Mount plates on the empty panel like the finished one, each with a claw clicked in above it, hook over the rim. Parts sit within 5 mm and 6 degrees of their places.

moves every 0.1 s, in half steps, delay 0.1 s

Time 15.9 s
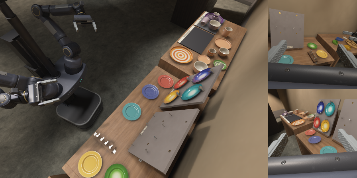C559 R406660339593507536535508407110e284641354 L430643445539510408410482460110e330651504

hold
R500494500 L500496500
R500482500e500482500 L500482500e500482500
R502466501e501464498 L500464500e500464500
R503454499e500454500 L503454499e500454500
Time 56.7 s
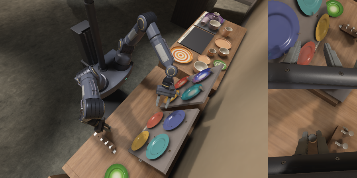C559 R473761311566574485500479402016e463646309 L554688333485575435402498520050e525608429

R617460549476454489500 L498492601493494501500
R616456546473456488500 L498496576496498500500
R615450544472456485500 L498498542
R611448539470458484500
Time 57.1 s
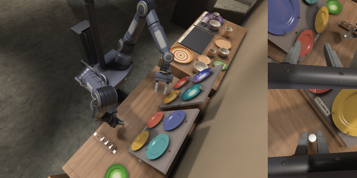C559 R499753322574567496531461414016e476638322 L554687354488570430401499516050e524603450

R610442536468460483500
R609440534467462480500e525466563
R609434534465462477500e524470561
R608434531461464475500
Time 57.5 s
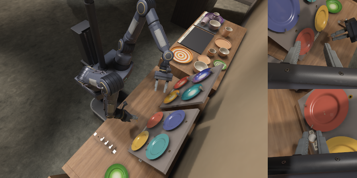C559 R523741329581558505548438438016e482630335 L554687356488570430401499516050e523603451

R606436527459466476500
R601442523460466476500
R583456515467474482500
R557476508474484489500
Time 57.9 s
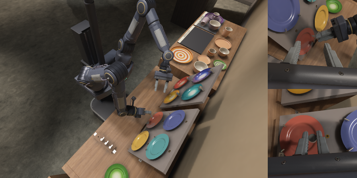C559 R546728335588546513547416473016e486625346 L554687356488570430401499516050e524603451

R528488503485494494500
R507496499
R498498499
hold
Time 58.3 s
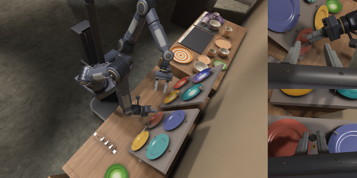C559 R554725336589543514544411487016e488625350 L554687356488570430401499516050e524603451

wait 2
R496498500
hold
R496500498
L497498501
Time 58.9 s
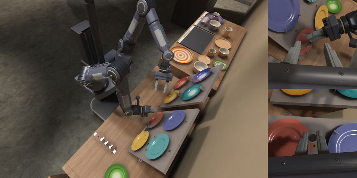C559 R554725336589543514544411487016e487625349 L554687356488570430401499516050e524603451

hold
hold
R507504488
R515510476499500502500
R521512473 L498500499
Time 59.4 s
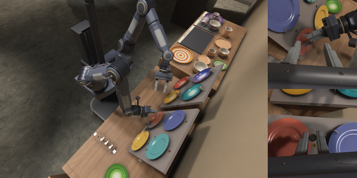C559 R555725335589543514544411487016e488626349 L554687356488570430401499516050e524603451

R521512477
R518510483500500500500
R513508489
R509504491
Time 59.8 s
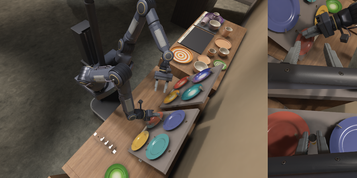C559 R559728329589544514546412487016e490630346 L554687355488570430401499516050e524603451

R508504493
hold
hold
hold
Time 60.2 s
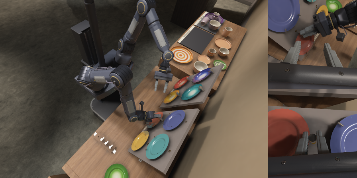C559 R561729328589544514546412487016e491632346 L554687356488570430401499516050e524603451

hold
hold
R505502496
R512506491
R516508488
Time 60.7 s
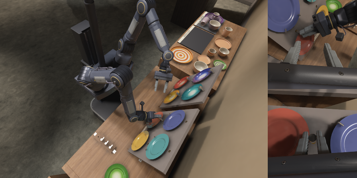C559 R562730327589544514546412487016e492632345 L554687356488570430401499516050e524603451

R516508488
R517510486
R521512482500502500500
R522514480
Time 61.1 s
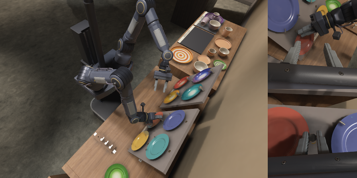C559 R563731326589543515545412487017e493634344 L554687356488570430401500516050e524603451

R521512482
hold
hold
R508504493499502502500e505502507
R496498503500500500500e500494509
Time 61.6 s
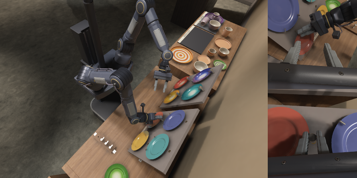C559 R563731326589543516545412487016e493635343 L553687356489570430401500516050e524603451

R495496504
hold
hold
hold
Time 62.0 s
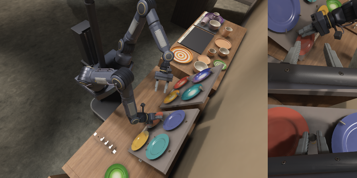C559 R563731326589543516545412487016e493634344 L555687355488570430401499516050e524603451

hold
hold
R497498501
hold
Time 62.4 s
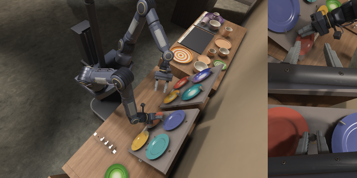C559 R563731326589543516545412487016e493634344 L554687355488570430401499516050e523603451

hold
hold
R497498501
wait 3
R497498501500500500510
R497498501500500500507
hold
hold
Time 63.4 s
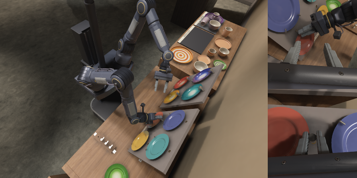C559 R563731326589543516545412487022e493635344 L554687356488570430401499516050e523603451

R495496502500500500517
R477488501
R457478500
R449474498
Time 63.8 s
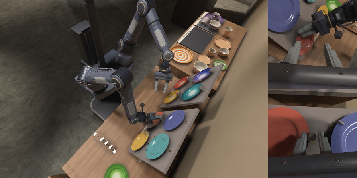C559 R562730326589543517545412487023e492633344 L554687355488570430401499516050e523603451

R455476499
R475486500
R491496500
hold
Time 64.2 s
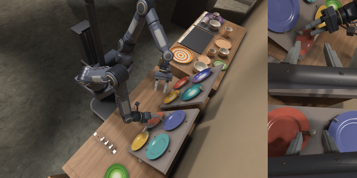C559 R553725326589543516545412487043e486628343 L554687356488570430401499516050e524603451

hold
R499498502
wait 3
R496498500
R483502498511506501500
R463508494522512505500
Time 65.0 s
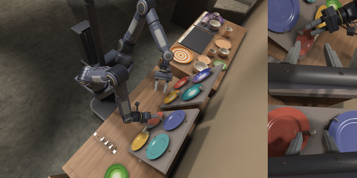C559 R553726326589543516545412487043e486628343 L554687356488570430401499516050e524603451

R436524484533524511500
R414538474539534516500
R400552467541538517500e483514459
R393556463540540519500e483522455
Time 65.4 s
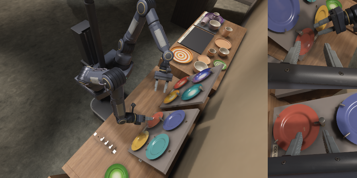C559 R541731322588546512547421461043e482628337 L554687356488570430401499516050e524603451

R391556462538542518500e480524453
R388554463536542517500e475528450
R390552464535542514500e472530451
R388550463534546514500
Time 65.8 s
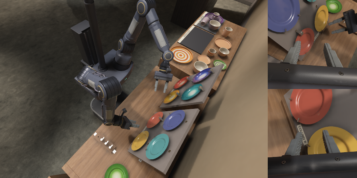C559 R518743314583556500538443427043e478633327 L554687355488570430401499516050e524603451

R386546464532548513500
R383542464533548511500
R379538467531548510500
R380532470529550509500
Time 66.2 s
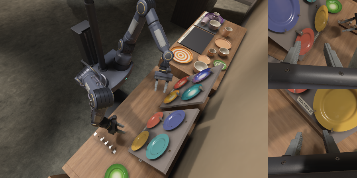C559 R493753306576564487513466407043e469640316 L554687355488570430401499516050e523603451

R382526471527552505500e450522462
R379522471526554503500e448522465
R378518473526556503500
R390516477522552501500
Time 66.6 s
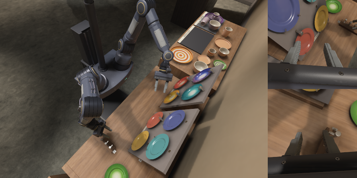C559 R467759300565571474476487404043e457645308 L554687355488570430401499516050e524603451

R416516482515538497500
R443518488509522496500
R470512493505510498500
hold
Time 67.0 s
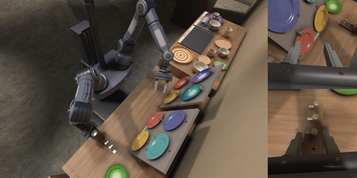C559 R449763296558574466449500414043e446649303 L554687355488570430401499516050e523603451

hold
hold
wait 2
R501498503
R503498504
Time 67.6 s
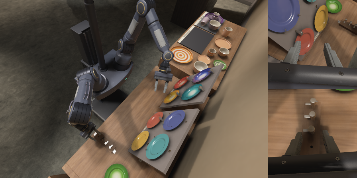C559 R447764295557574466448500414043e445650303 L554687355488571430401499516050e523603451

hold
hold
hold
R511512497500496500486
R523524492500492500500
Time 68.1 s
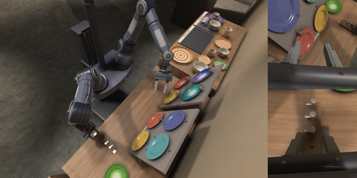C559 R448764295557574466448500414043e446650303 L554687355488570430401499516050e523603451

R526528489498490499500
R524528490498492499500
R518528492
R514526494
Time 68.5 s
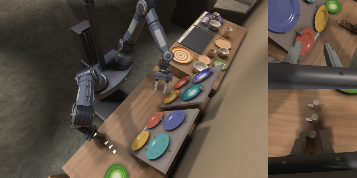C559 R453769293560574469454500411029e448655301 L554687355488571430401499516050e523603451

R508514498499500502500
hold
hold
hold
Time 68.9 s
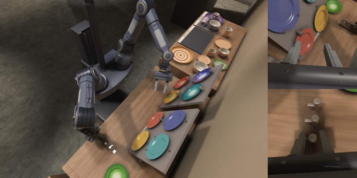C559 R455773292559574469454500411029e450658300 L554687355488571430401499516050e523603451

R499498502500500500470
hold
hold
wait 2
R499498502
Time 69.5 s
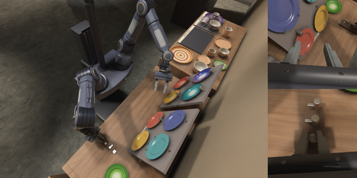C559 R455773292559574469454500411017e450658300 L554687355488570430401499516050e523603451

hold
hold
R499478502e503482506
R501458503498498499500e509460514
R508446506492486502500
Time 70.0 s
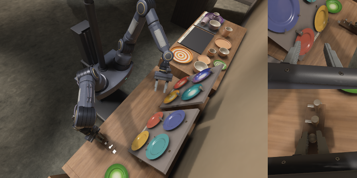C559 R455770292559574469454500411016e450657301 L554687355488571430401499516050e524603451

R519444515486472504500
R536444526481456506500
R555448536477446506500
R570452535474444502500
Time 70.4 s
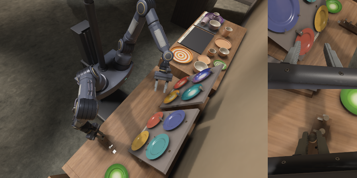C559 R461759295563574476478488403016e453645306 L554687355488571430401499516050e524603451

R577452530471444498500
R580450525470446493500e531464535
R585448519467448489500e528468536
R587446511465450486500e523470533
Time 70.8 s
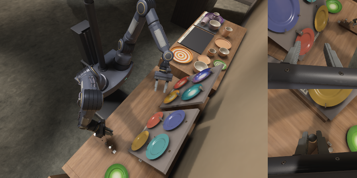C559 R478749301572568489517466407016e460636314 L554687355488570430401499516050e524603451

R586446505466452484500
R587444499464452483500
R586444496462454482500
R586446492461456479500
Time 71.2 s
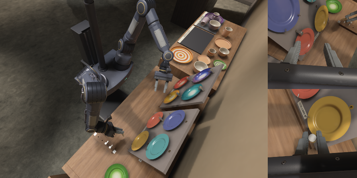C559 R497737301582558500542441431016e464630321 L554687355488570430401499516050e524603451

R584448491459458478500
R584452488458458477500e521502511
R580458486459462478500
R566474488466472484500
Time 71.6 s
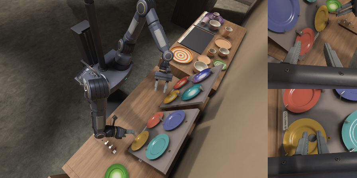C559 R515727299588546511547418467016e466628324 L554687355488570430401499516050e524603451

R546488491471482491500
R521496495484492496500
R507498499
hold
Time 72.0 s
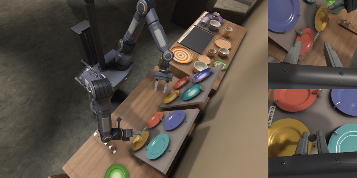C559 R524725297589543514545412487016e470630325 L554687355488570430401499516050e523603451

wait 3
R497498501
hold
R497498501
hold
hold
R508504489
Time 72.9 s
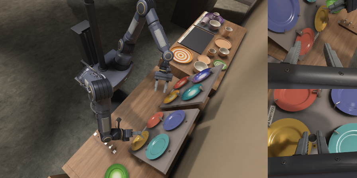C559 R523725296589543514545412487016e470630324 L554687355488570430401499516050e523603451

R518510475499500502500
R521512473
R519512476499502502500
R517510482
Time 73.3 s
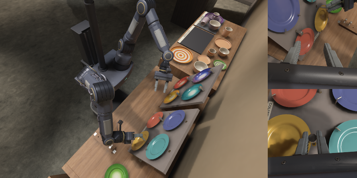C559 R526727292589544514546412487016e472633323 L554687355488570430401499516050e523603451

R515508490
R513506493
R510504494
hold
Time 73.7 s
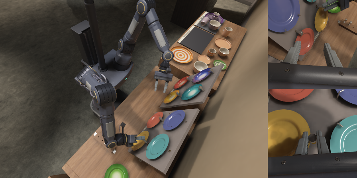C559 R530729289589544513546412487016e473636322 L554687355488570430401499516050e523603451

R500498500
R499498502
hold
R500498500
R506502497e512510499
